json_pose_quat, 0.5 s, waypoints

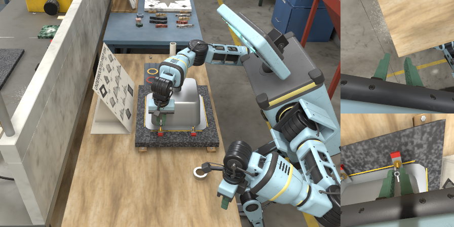R 577 3 109, 0 -8 -100, 100 -1 0, 13. L 371 486 190, 0 0 -100, -53 -85 0, 31. Base. Camera 608 1119 1076, -5 -77 -63, -100 4 3
{"right": {"position": [0.577, 0.003, 0.109], "rotation": [0.028, 0.709, 0.704, -0.027], "gripper": 0.013}, "left": {"position": [0.371, 0.486, 0.190], "rotation": [0.000, 0.962, -0.274, 0.002], "gripper": 0.031}, "base": [0.000, 0.000, 0.000]}

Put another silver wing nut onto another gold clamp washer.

{"right": {"position": [0.579, 0.003, 0.101], "gripper": 0.000}}
